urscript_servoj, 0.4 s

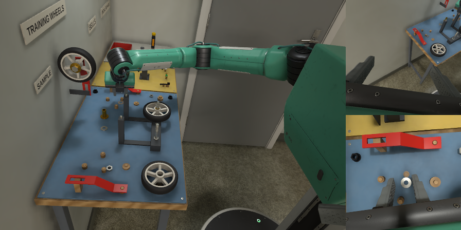R joints 64 45 -63 82 -133 105 111, 678 -432 876, 6 -44 -90, -99 -13 -1, 33. L joints 27 72 30 144 -79 90 16, 378 316 1208, 70 -39 -59, -59 -79 -18, 110. Torso joints 597. Base. Camera 552 392 1413, -11 -79 -61, -99 4 13
servoj([1.1255, 0.7911, -1.1056, 1.4394, -2.3277, 1.8311, 1.9314]) # right
rq_move(178) # right
servoj([0.4644, 1.2480, 0.5301, 2.5133, -1.3874, 1.5737, 0.2796]) # left
rq_move(0) # left
set_torso([0.597])
set_base([0.000, 0.000, 0.0000])

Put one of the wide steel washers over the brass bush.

servoj([1.0899, 0.7875, -1.1165, 1.4243, -2.3442, 1.7865, 1.9415]) # right
set_base([0.000, 0.000, 0.0004])
